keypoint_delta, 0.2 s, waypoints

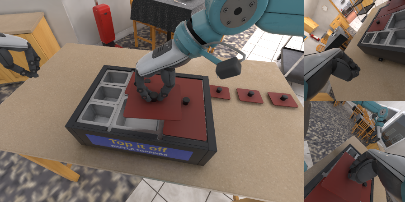R 6 260 234, 1 100 0, -99 1 16, 10, tips 15 34 124, 22 60 125, 4 59 125. L -350 272 335, 0 100 0, -57 0 -82, 0, tips 13 -41 122, 22 -48 125, 4 -51 125. Base. Head 0 50. Camera 457, 0 77 64, 100 0 0

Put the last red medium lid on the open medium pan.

R468521509488500502509499499t503513496i498490496m501496498 L500499500500501500500501500t501497500i501497501m500500500 B500500500 E501500
